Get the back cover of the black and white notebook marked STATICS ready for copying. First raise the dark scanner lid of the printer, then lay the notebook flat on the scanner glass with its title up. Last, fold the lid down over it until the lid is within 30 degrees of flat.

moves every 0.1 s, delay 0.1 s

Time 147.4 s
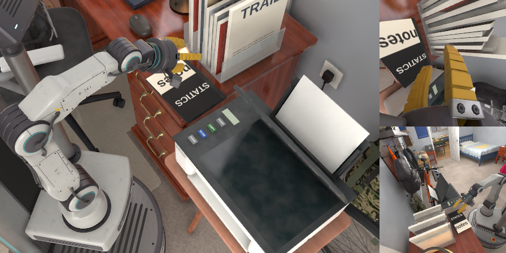C558 R498711448556560558541420543051e418678365

R492520536
R501516520501497500500
R502509509
R500503503
hold
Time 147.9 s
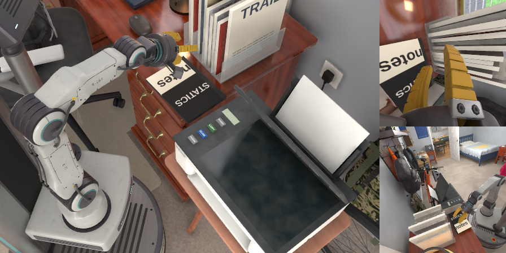C558 R497718458552559562538419545051e422678370

hold
R500501500
R500505500e500506500
R500513500e500514500
R500520500e500519500
R500523500e500520500
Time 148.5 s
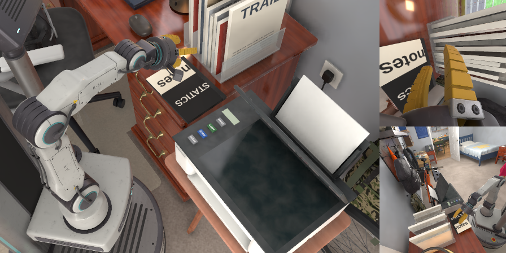C558 R497723458552559562538419545051e422683370

R500524499e500520500
R500520499e500520500
R501513499e500520500
hold
hold
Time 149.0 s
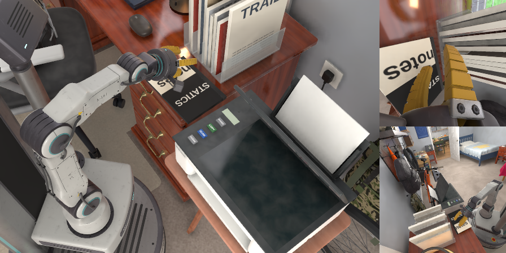C558 R497732458552559562538419545051e422693370

hold
hold
hold
R499507500
R498512500
R499512500
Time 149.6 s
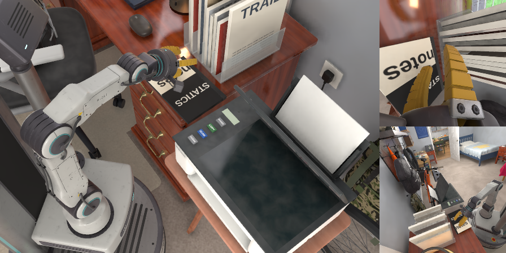C558 R497733458552559562538419545051e422693370

R500509500
R500506500
R499504499
R497503497
R493503495
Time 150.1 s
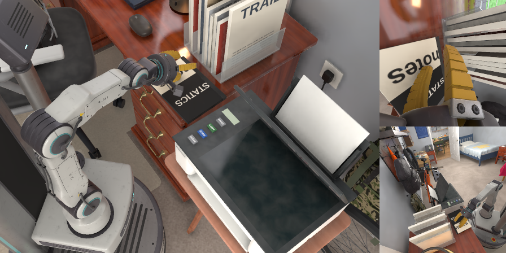C558 R497737458552558562538419544050e422693370

R488502491499499500500
R484502488499498500500
R482502487
R483502488500499501500
R487502490
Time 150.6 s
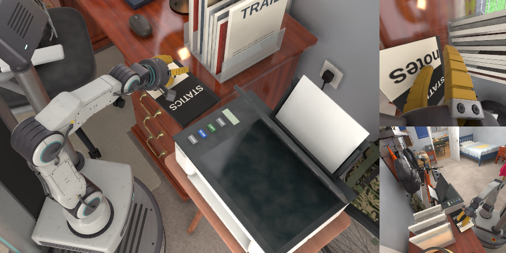C558 R489737453551558563536419545049e416693362

R491501493499499501500
R494495494
R496490491500500500507
R494491477501503499500
R490497461502505499513
